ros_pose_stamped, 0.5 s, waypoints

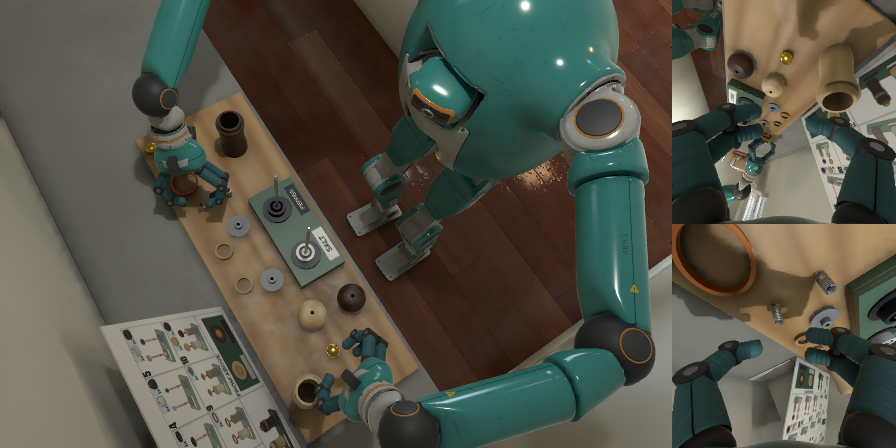R 596 -89 62, 8 50 -86, -85 49 21, 42, tips 0 -30 130, 12 29 131, -12 29 130. L 538 305 164, -1 -50 -86, 92 34 -20, 43, tips 0 31 130, 12 -29 131, -12 -29 130. Base. Camera 647 326 1010, -25 -24 -94, -84 54 9
right_pose: {position: {x: 0.5962, y: -0.0894, z: 0.0622}, orientation: {x: -0.459, y: 0.849, z: 0.207, w: 0.159}}
right_gripper: {position: 0.0419}
right_thumb: {thumb_x: 0.0000, thumb_y: -0.0303, thumb_z: 0.1298}
right_index: {index_x: 0.0115, index_y: 0.0288, index_z: 0.1311}
right_middle: {middle_x: -0.0115, middle_y: 0.0287, middle_z: 0.1302}
left_pose: {position: {x: 0.5376, y: 0.3053, z: 0.1643}, orientation: {x: 0.533, y: 0.805, z: -0.219, w: 0.141}}
left_gripper: {position: 0.0425}
left_thumb: {thumb_x: 0.0000, thumb_y: 0.0306, thumb_z: 0.1298}
left_index: {index_x: 0.0115, index_y: -0.0294, index_z: 0.1307}
left_middle: {middle_x: -0.0115, middle_y: -0.0287, middle_z: 0.1302}
base: {forward: 0.0000, left: 0.0000, turn_left: 0.000}

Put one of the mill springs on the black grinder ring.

right_pose: {position: {x: 0.5959, y: -0.0888, z: 0.0497}, orientation: {x: -0.460, y: 0.849, z: 0.206, w: 0.159}}
right_gripper: {position: 0.0162}
right_thumb: {thumb_x: 0.0000, thumb_y: -0.0167, thumb_z: 0.1298}
right_index: {index_x: 0.0115, index_y: 0.0158, index_z: 0.1301}
right_middle: {middle_x: -0.0115, middle_y: 0.0167, middle_z: 0.1302}
left_pose: {position: {x: 0.5377, y: 0.3053, z: 0.1638}, orientation: {x: 0.533, y: 0.805, z: -0.219, w: 0.141}}
left_gripper: {position: 0.0428}
left_thumb: {thumb_x: 0.0000, thumb_y: 0.0305, thumb_z: 0.1299}
left_index: {index_x: 0.0115, index_y: -0.0298, index_z: 0.1305}
left_middle: {middle_x: -0.0115, middle_y: -0.0288, middle_z: 0.1301}
